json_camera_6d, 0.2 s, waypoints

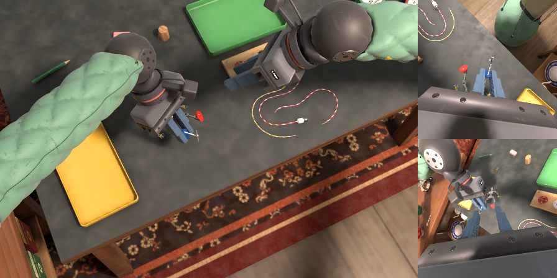R 49 -110 865, -70 24 67, 40 -65 65, 35. L -49 -12 971, 40 59 70, -54 77 -34, 12. Camera 964, 0 -41 -91
{"right": {"position": [0.049, -0.110, 0.865], "rotation": [-0.589, -0.725, -0.358, 0.400, -0.646, 0.650], "gripper": 0.035}, "left": {"position": [-0.049, -0.012, 0.971], "rotation": [0.741, 0.243, -0.627, -0.538, 0.772, -0.337], "gripper": 0.012}}

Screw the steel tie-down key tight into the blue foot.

{"right": {"position": [0.057, -0.113, 0.858], "rotation": [-0.588, -0.726, -0.357, 0.401, -0.645, 0.651], "gripper": 0.035}, "left": {"position": [-0.051, 0.010, 0.981], "rotation": [0.729, 0.407, -0.551, -0.631, 0.711, -0.311], "gripper": 0.000}}
